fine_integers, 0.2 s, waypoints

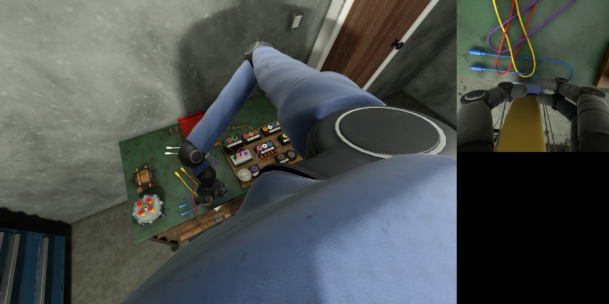R 364 -152 898, 0 0 -100, -19 -98 0, 16, tips 0 -20 159, 15 19 160, -15 19 160. Base. Head -39 58. Camera 109 -50 1742, 41 -33 -85, -63 -77 0
36359,-15170,89802,-31259,3036,28,1646,0,-2027,15889,1517,1878,16027,-1517,1859,16001,0,0,0,-6878,10124

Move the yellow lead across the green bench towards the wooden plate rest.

36883,-15218,88792,-31237,3171,44,1638,0,-2034,15894,1517,1890,16051,-1517,1855,16039,-3,0,-1,-6859,10123
